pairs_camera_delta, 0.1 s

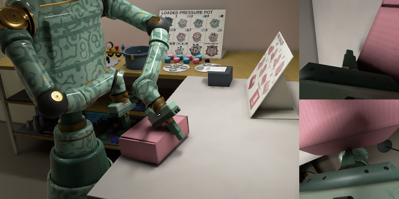R -83 117 1448, 23 93 28, -53 36 -77, 0. L 109 130 1315, 60 80 -1, -62 48 62, 0. Base. Camera 1480, -8 -92 -38

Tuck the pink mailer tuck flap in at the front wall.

R: position x=+4 y=+14 z=+1 rotation rx=+0.1 ry=-0.2 rz=+0.5 | L: position x=+0 y=+2 z=+1 rotation rx=+0.0 ry=-0.1 rz=+0.1 | base forward=+0 left=+0 turn_left=+0.0
